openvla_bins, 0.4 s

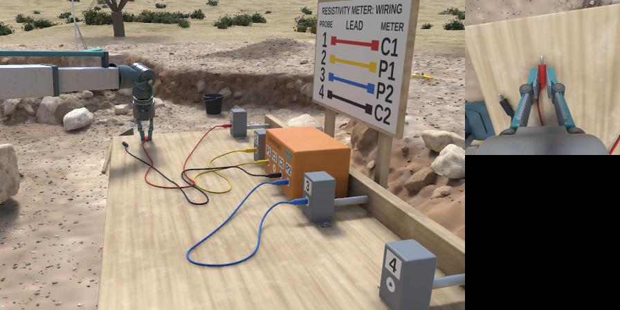R -299 -67 1504, -5 79 61, 99 -4 14, 12. Base. Camera 411, 0 -95 -30

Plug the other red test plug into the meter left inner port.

144 103 98 128 148 134 0 128 128 128
